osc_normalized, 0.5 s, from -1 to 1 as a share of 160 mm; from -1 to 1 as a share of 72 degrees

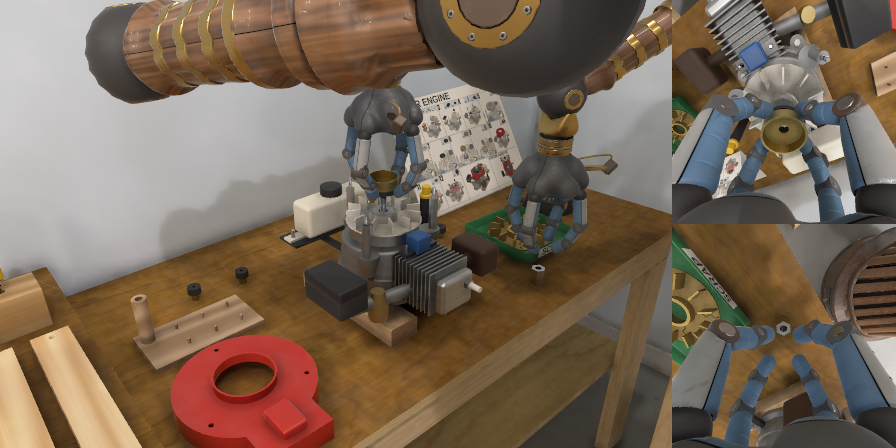R 490 -288 839, 0 0 -100, -31 95 0, 40, tips 0 -30 179, 30 0 179, 0 30 179, -30 0 179. L 616 -4 977, 0 1 -100, -42 91 0, 45, tips 0 32 177, 32 0 177, 0 -32 177, -32 1 177. Base. Camera -173 508 1373, 79 -41 -45, -48 -88 -4

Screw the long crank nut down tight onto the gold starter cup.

[0.000, 0.000, 0.000, 0.000, 0.000, 0.000, 0.59, 0.000, 0.000, 0.000, 0.000, 0.000, 0.000, 0.000, 0.000, 0.000, 0.000, 0.000, 0.000, 0.001, -0.002, -0.065, 0.001, 0.001, -0.007, 0.69, 0.000, 0.000, 0.000, 0.000, 0.000, 0.000, 0.000, 0.000, 0.000, 0.000, 0.000, 0.000, 0.000, 0.000, 0.000]
